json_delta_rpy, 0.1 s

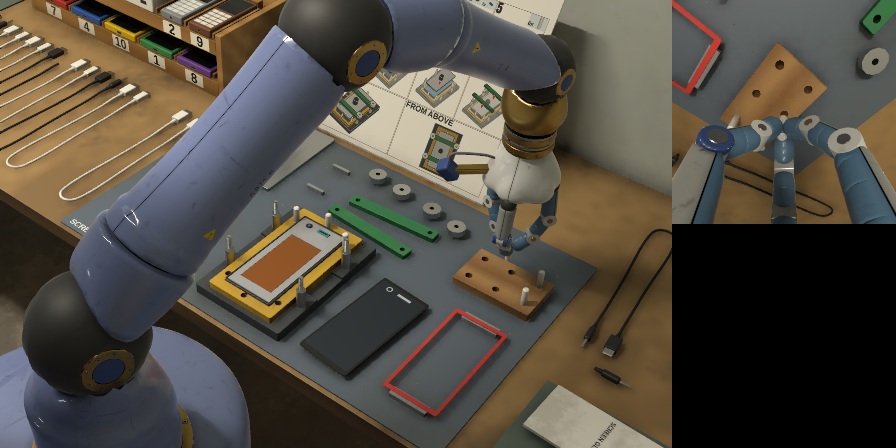R 584 -146 67, 1 0 -100, 98 20 1, 2, tips 0 -10 146, 7 4 146, -8 5 146. Base. Camera -268 -530 865, 60 47 -65, 63 -78 2

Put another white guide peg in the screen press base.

{"arm": {"position": {"x": -13.5, "y": 15.2, "z": 3.6}, "rotation": {"roll": 0.0, "pitch": 0.1, "yaw": 1.6}, "grip": 0.00}}
